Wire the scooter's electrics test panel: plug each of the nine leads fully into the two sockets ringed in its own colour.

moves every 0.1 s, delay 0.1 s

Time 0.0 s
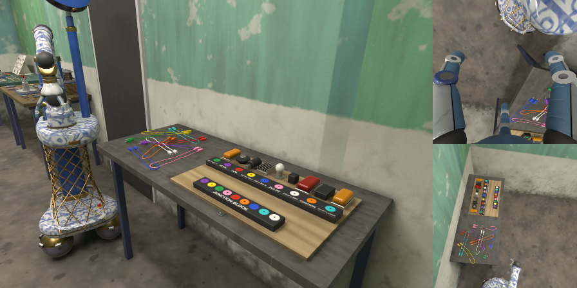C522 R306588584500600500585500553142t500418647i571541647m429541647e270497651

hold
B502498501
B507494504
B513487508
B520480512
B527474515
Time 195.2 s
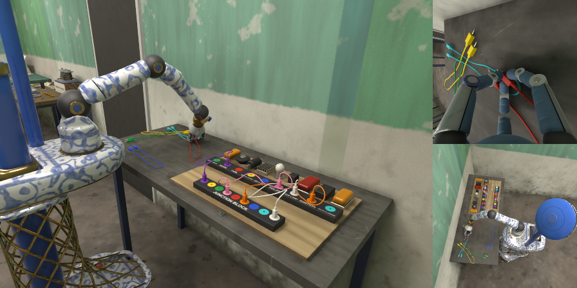C522 R470631620480577561524564427008t500490645i513505646m489505645e436525546

R499462494500493490500i486494492m513494492
R499457492500491486500t500508496
R500455489500490485500i486494492
R500455484499489485500m513494493
R501458479499489484500
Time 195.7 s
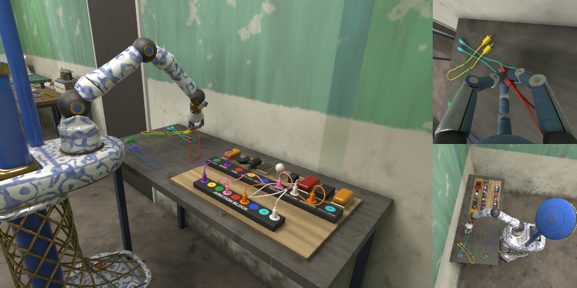C522 R470613616488579560544558432007t500492645i512505646m489505645e429510542

R502463474499489484500
R504467468498489485500
R505474462497489485500
R506481459497489485500
R507487456497488485500
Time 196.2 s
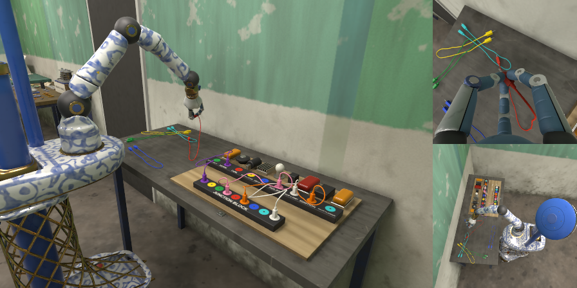C522 R472594601500583556571540442007t500492645i512505646m489505645e418493530

R507492455497488485500
R507497454496489485500
R507499454496489486500
R507500454496489486500
R507500454495489485500
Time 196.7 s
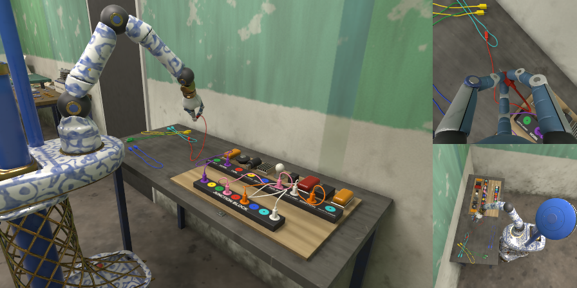C522 R476590577512584553590514458007t500492645i512505646m489505645e412485518

R507500453494489485500
R507500454494488486500e492494485
R509500454494488486500e494496486
R511501455494489485500
R514501455493489485500
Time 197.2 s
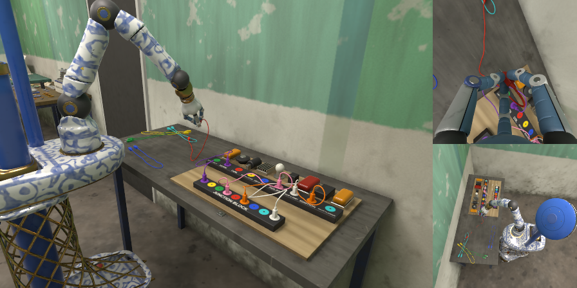C522 R480590552524584549596486478007t500492645i512505646m489505645e408482508

R517502457493489486500
R522502460493489486500
R526503462492489486500
R530504466491489486500
R535504471491489486500
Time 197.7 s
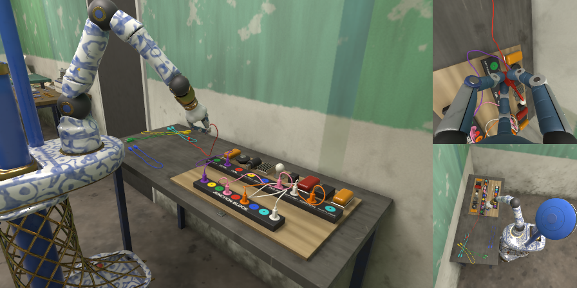C522 R491591530536582546591459501007t500492645i512505646m489505645e411483500

R539505476491490486500
R541507479491490486500
R541511482491490486500
R539516485491490486500
R534524487490491487500
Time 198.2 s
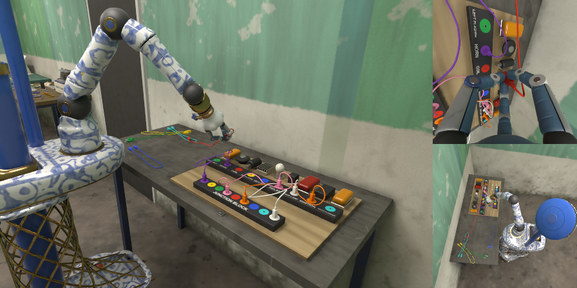C522 R514596516548578541574439529007t500492645i512505646m489505645e426494491

R527531489491492488500
R516533494494495491500
R507531497
R501525499
R500519501
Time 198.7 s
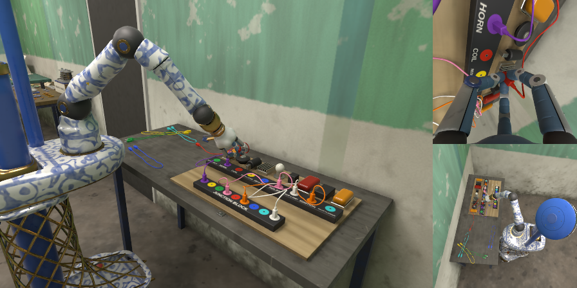C522 R524610512555575538561433542007t500492645i512505646m489505645e434505481

R500510500
R500503500
hold
hold
R499505500500500502500
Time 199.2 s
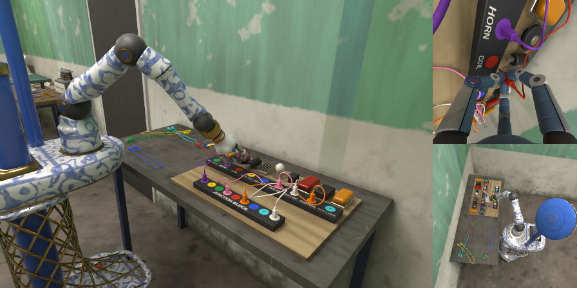C522 R524615512555574538561433542007t500492645i512505646m489505645e436509477

R497510500499500504500
R498510500
R499507500500500501500
R500506499
R500506500
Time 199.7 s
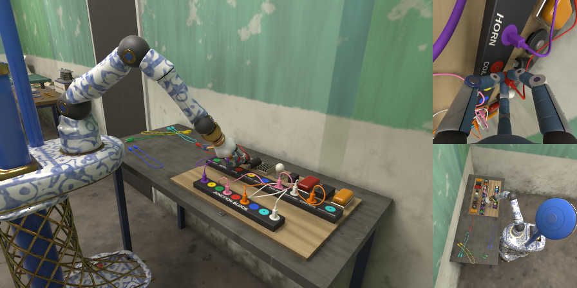C522 R523620512552577538564436543007t500492645i512505646m489505645e438510479

R500506500m514495493
R500506500
hold
R500503500
hold
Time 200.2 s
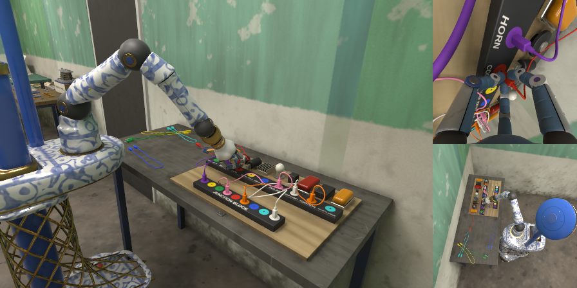C522 R523622512552576538563436543007t500492644i512506646m489506645e439512477

hold
R500504501t500510494i482491489m518491489
R500507501t500518488i472486479m527485479
R501509501t500522484i467483473m532483472
R501510501i467482472m533482472
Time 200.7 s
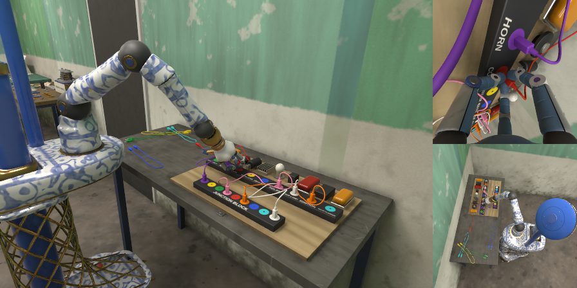C522 R523624512552576538564436543005t500494643i512506645m490505645e439514476

R502511502t500522484i466481470m534482470
R502511502t500522484i465480468m535481468
R502508502t500522484m534481469
R502508501t500522484
R502504501
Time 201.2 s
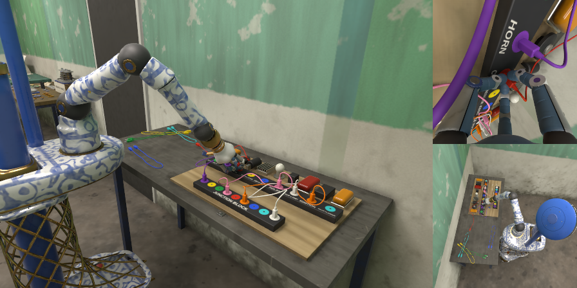C522 R523625512553576538563435543004t500496642i511507645m490506644e440516474

R501500501
R501499502
hold
hold
Rt500517488i471485478m528485478
Rt500506496i489494494m510494494
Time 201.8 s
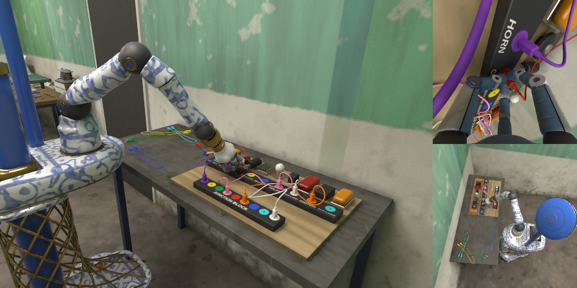C522 R523625512552577537564436543003t500496642i512506645m490505644e439514475

Rt500499500i501500500m499500500
Rt500499500i501500500m499501500
R501501501t500498500i501501500m499501500
Rt500498500i501501500m499501500
Rt500496500i503502500m498502500
Ri503502499
